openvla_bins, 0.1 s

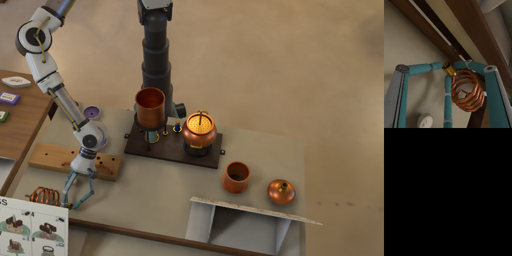R -449 281 1398, -38 90 20, -90 -32 -29, 28, tips 0 -20 199, 17 10 199, -18 11 199. Base. Camera 1365, 6 -61 -79

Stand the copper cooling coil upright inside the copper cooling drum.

132 128 128 128 126 125 20 128 128 128 128 128 128 128 128 128 128 128 128
